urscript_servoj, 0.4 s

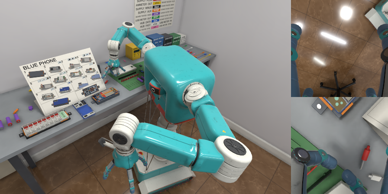R joints 50 98 -38 144 98 -82 130, 299 -337 89, 6 2 -100, 37 -93 0, 14, tips 0 -14 111, 93 0 111, 0 14 111, -94 0 110. L joints 70 89 -51 108 -78 97 -53, 422 413 155, 0 0 -100, 0 -100 0, 126, tips 0 73 123, 73 0 123, 0 -73 123, -73 0 123. Torso joints 323. Base. Camera 500 718 729, -31 -72 -62, -93 36 6
servoj([0.8661, 1.7128, -0.6627, 2.5048, 1.7110, -1.4275, 2.2641]) # right
rq_move(226) # right
set_thumb([0.000, -0.014, 0.111]) # right
set_index([0.093, 0.000, 0.111]) # right
set_middle([0.000, 0.014, 0.111]) # right
set_ring([-0.094, 0.000, 0.110]) # right
servoj([1.2283, 1.5620, -0.8862, 1.8798, -1.3580, 1.7005, -0.9234]) # left
rq_move(0) # left
set_thumb([0.000, 0.073, 0.123]) # left
set_index([0.073, 0.000, 0.123]) # left
set_middle([0.000, -0.073, 0.123]) # left
set_ring([-0.073, 0.000, 0.123]) # left
set_torso([0.323])
set_base([0.000, 0.000, 0.0000])

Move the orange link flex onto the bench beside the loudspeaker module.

servoj([0.9560, 1.2855, -0.7528, 2.4798, 1.4850, -1.6303, 2.5620]) # right
set_index([0.096, 0.000, 0.108]) # right
set_ring([-0.097, 0.000, 0.108]) # right
servoj([1.2304, 1.5622, -0.8852, 1.8796, -1.3567, 1.7031, -0.9228]) # left
set_base([0.000, 0.000, 0.0002])
